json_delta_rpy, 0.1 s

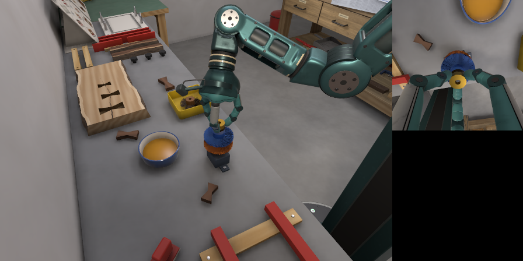R 439 -189 992, 0 0 -100, -54 -84 0, 27, tips 0 -21 153, 19 11 153, -19 11 153. Base. Camera 609 277 1430, -16 -71 -68, -96 26 -4

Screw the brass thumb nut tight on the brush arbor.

{"arm": {"grip": 0.06, "thumb": {"thumb_x": 0.0, "thumb_y": 3.7, "thumb_z": -2.5}, "index": {"index_x": -4.2, "index_y": -2.2, "index_z": -3.7}, "middle": {"middle_x": 4.1, "middle_y": -2.4, "middle_z": -4.5}}}
